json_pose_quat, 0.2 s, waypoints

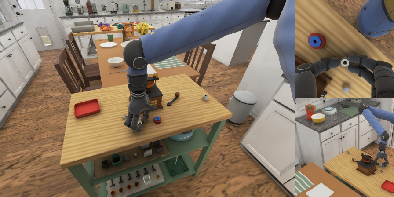R 594 11 12, 0 0 -100, -78 62 0, 20, tips 0 -23 159, 15 17 159, -15 20 160. Base. Head -3 38. Camera 142 -7 526, 79 -3 -62, -4 -100 0
{"arm": {"position": [0.594, 0.011, 0.012], "rotation": [0.002, 0.435, -0.900, 0.001], "gripper": 0.020, "thumb": [0.000, -0.023, 0.159], "index": [0.015, 0.017, 0.159], "middle": [-0.015, 0.020, 0.160]}, "base": [0.000, 0.000, 0.000], "head": [-0.044, 0.660]}

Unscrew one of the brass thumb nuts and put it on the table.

{"arm": {"position": [0.597, 0.010, 0.041], "rotation": [0.004, 0.435, -0.900, 0.000], "gripper": 0.035, "thumb": [0.000, -0.029, 0.159], "index": [0.015, 0.028, 0.160], "middle": [-0.015, 0.028, 0.160]}, "head": [-0.041, 0.661]}
